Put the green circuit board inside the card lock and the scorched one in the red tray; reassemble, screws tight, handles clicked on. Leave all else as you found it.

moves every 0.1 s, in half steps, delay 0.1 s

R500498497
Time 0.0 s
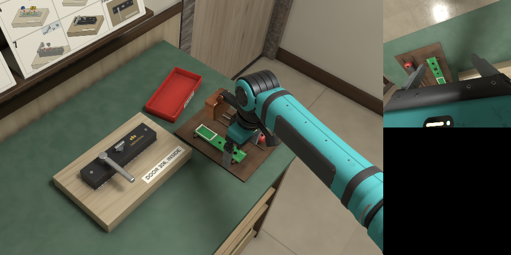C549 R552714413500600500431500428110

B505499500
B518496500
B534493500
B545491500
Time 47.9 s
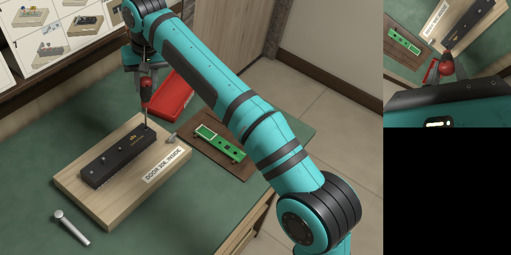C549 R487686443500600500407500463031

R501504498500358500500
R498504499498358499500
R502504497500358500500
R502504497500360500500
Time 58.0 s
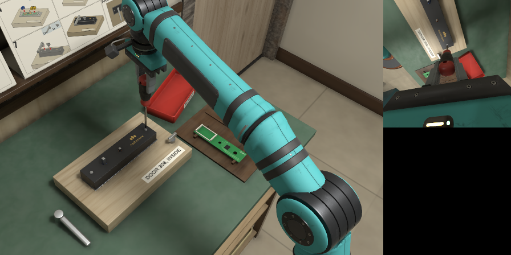C549 R487684443500600500444500583031

R501496496500632500500
R500504497500592500500
R501510498500542500500
R502510497500470500500
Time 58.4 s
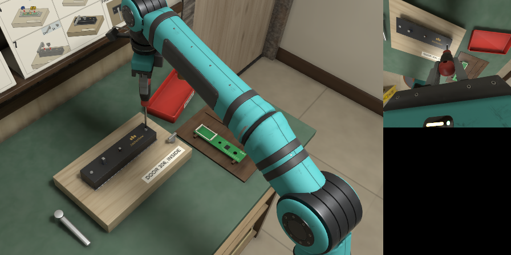C549 R486685442500600500516500599031

R502506497500412500500
R502504501498376499500
R502504501498364499500
R502504501498360499500
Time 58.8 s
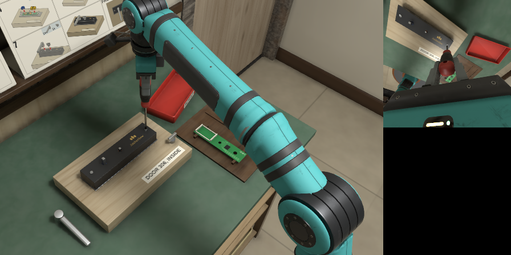C549 R487685442500600501481499598031

R501504498500358500500
R501504498500358500500
R501504498500360500500
R501504498500360500500
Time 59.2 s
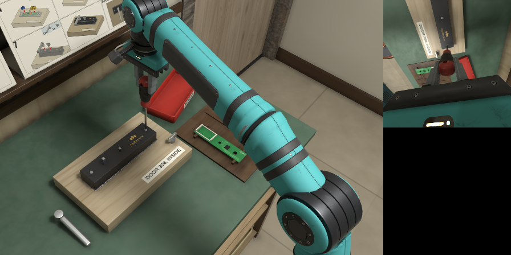C549 R487685443500600500415500553031

R501504498500360500500
R501504498500358500500
R501504498500358500500
R501504498500358500500
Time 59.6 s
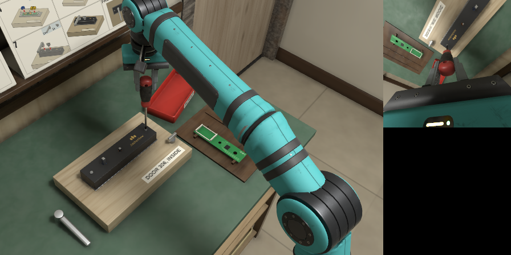C549 R487685443500600500404500473031

R501504498500360500500
R501504498500360500500
R501504498500360500500
R501504498500358500500
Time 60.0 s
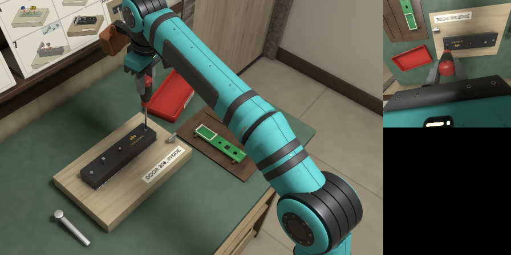C549 R487685443500600500455500411031

R501504498500358500500
R498504496501360498500
R500504497501360498500
R500504497501360498500
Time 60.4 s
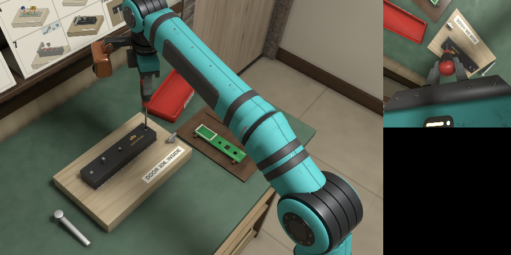C549 R487685443499600500536500407031

R500504500498358499500
R500504500498358499500
R502504501498366499500
R501504498500406500500
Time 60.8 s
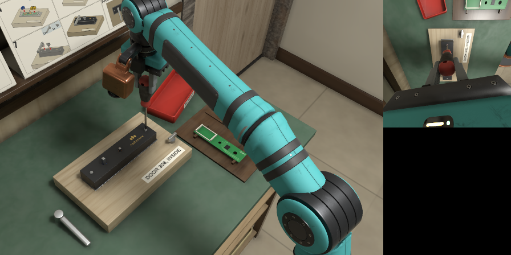C549 R486685443500600500593500464031

R501504498500450500500
hold
hold
R501504498
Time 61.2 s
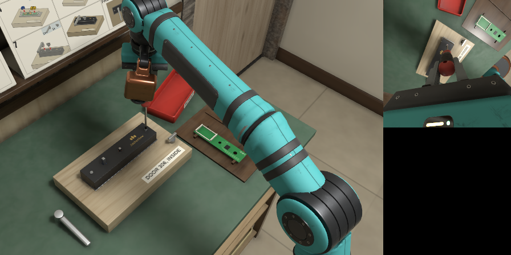C549 R486685443500600500600500504031

hold
R501500498
R501492498
R501490498500524500500
R501488498500568500500
R502490497500610500500
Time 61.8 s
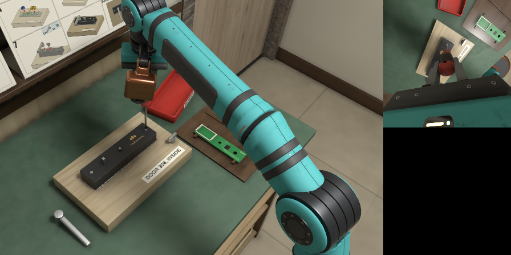C549 R486685443500600500600500502031

R501494498500632500500
R501498498500638500500
R501498496502638501500
R501498496502638501500
